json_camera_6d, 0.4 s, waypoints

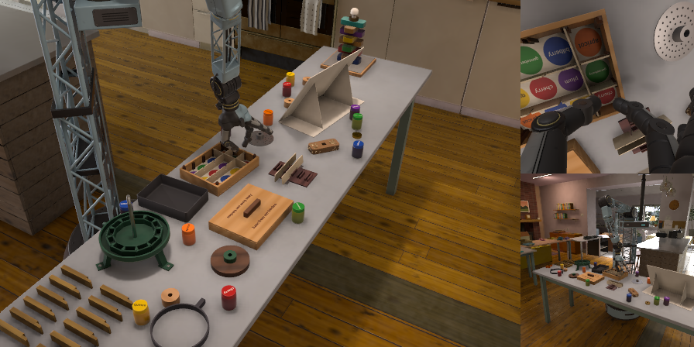R -76 -109 2009, 15 73 67, 81 -48 34, 16, tips 0 -21 176, 30 119 161, 0 19 178, -30 121 160. Base. Camera 1194, 1 -81 -59
{"arm": {"position": [-0.076, -0.109, 2.009], "rotation": [-0.568, -0.489, 0.662, 0.809, -0.479, 0.341], "gripper": 0.016, "thumb": [0.000, -0.021, 0.176], "index": [0.030, 0.119, 0.161], "middle": [0.000, 0.019, 0.178], "ring": [-0.030, 0.121, 0.160]}, "base": [0.000, 0.000, 0.000]}

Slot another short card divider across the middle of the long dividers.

{"arm": {"position": [-0.006, -0.102, 2.001], "rotation": [-0.119, -0.583, 0.804, 0.977, -0.214, -0.011], "gripper": 0.016, "thumb": [0.000, -0.021, 0.176], "index": [0.030, 0.124, 0.157], "middle": [0.000, 0.019, 0.177], "ring": [-0.030, 0.124, 0.158]}, "base": [0.000, 0.000, 0.000]}
